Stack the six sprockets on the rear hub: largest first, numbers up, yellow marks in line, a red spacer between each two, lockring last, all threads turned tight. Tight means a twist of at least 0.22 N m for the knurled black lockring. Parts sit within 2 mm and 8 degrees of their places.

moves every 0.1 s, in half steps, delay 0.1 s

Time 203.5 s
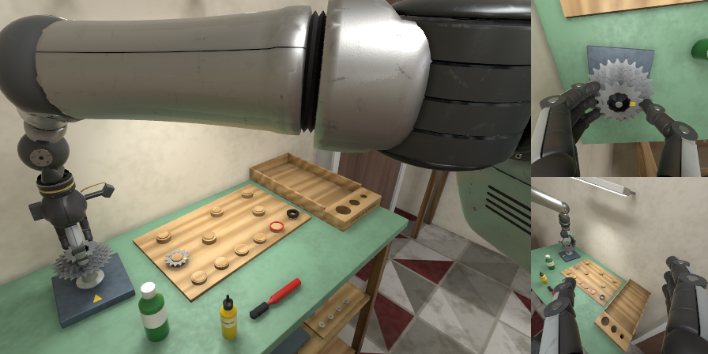C529 R590517437408528528519468593126t500425645i523574647m500574647r477574647e704549395 L404619377501600500558499419066t500541645i523464646m500458647r477464646e451516328

Lt500497500m500504500
Lt500499500m500501500
Lt500501500i500499500m500499500r500499500
hold
Lt500501500i500498500m500499500r500498500
Lt500501500m500499500r500498500
Lt500504500i500496500m500497500r500496500
Lt500506500i500492500m500493500r500492500
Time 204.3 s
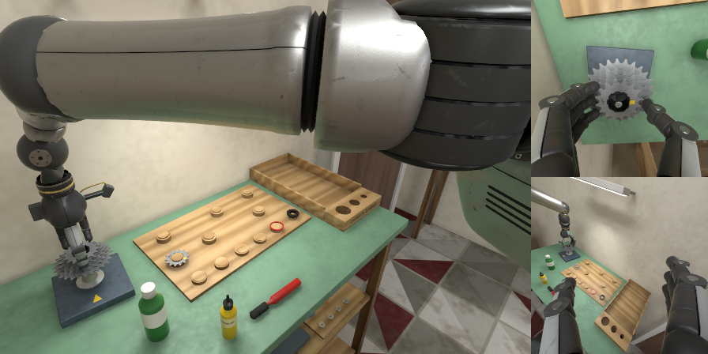C529 R590517437408528528519468593126t500425645i523574647m500574647r477574647e704549395 L404619377501600500558499419068t500543645i523463646m500457647r477463646e451516328

Lt500505500i500492500m500494500r500492500
Lt500503500m500497500
Lm500501500
Lm500502500
Lm500503500
hold
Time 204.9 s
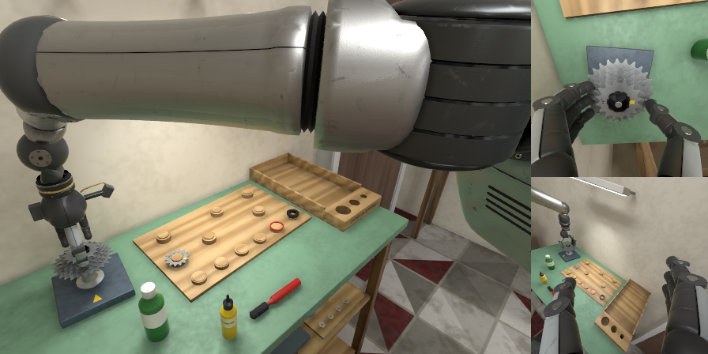C529 R590517437408528528519468593126t500425645i523574647m500574647r477574647e704549395 L404619377501600500558499419077t500548645i523455646m500453647r477455646e451516328

hold
L502470500
L502448500
L503458497
L505484497
hold
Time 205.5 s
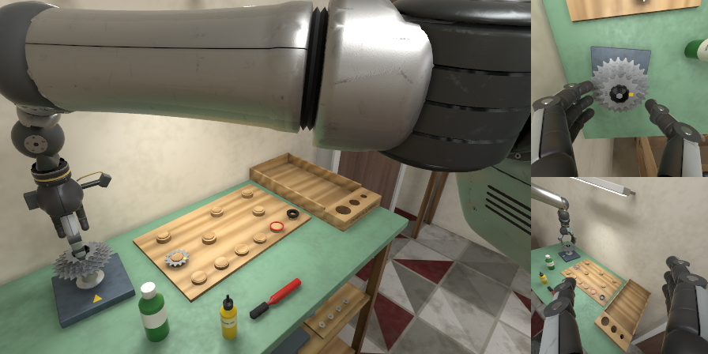C529 R590517437408528528519468593126t500425645i523574647m500574647r477574647e704549395 L404612378501600500558499419076t500548645i523455646m500454647r477455646e451513326

hold
hold
hold
Lt500502500i500496501m500499500r500496501
Lt500509502i500485500m500492502r500485501
